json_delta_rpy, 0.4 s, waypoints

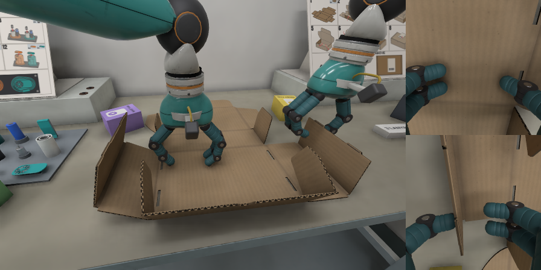R 505 -223 51, -1 12 -99, -11 99 12, 29, tips 0 -26 130, 12 19 130, -12 20 131. L 469 28 12, 1 0 -100, -13 99 0, 60, tips 0 39 137, 12 -38 139, -12 -38 138. Base. Head 0 33. Camera 196 0 252, 84 0 -55, 0 -100 0

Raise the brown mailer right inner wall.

{"right": {"position": {"x": 1.6, "y": -29.8, "z": -6.4}, "rotation": {"roll": -3.2, "pitch": -0.1, "yaw": 0.1}, "grip": 0.16, "thumb": {"thumb_x": 0.0, "thumb_y": 6.0, "thumb_z": -2.0}, "index": {"index_x": 0.0, "index_y": -3.3, "index_z": -1.0}, "middle": {"middle_x": 0.0, "middle_y": -2.7, "middle_z": -1.0}}, "left": {"position": {"x": -1.1, "y": 1.2, "z": -9.2}, "rotation": {"roll": 0.1, "pitch": 0.1, "yaw": -0.1}, "grip": 0.46, "thumb": {"thumb_x": 0.0, "thumb_y": -1.4, "thumb_z": 0.5}, "index": {"index_x": 0.0, "index_y": 0.5, "index_z": 1.6}, "middle": {"middle_x": 0.0, "middle_y": 0.3, "middle_z": 0.0}}, "base": {"forward": -0.1, "left": -0.1, "turn_left": 0.0}}
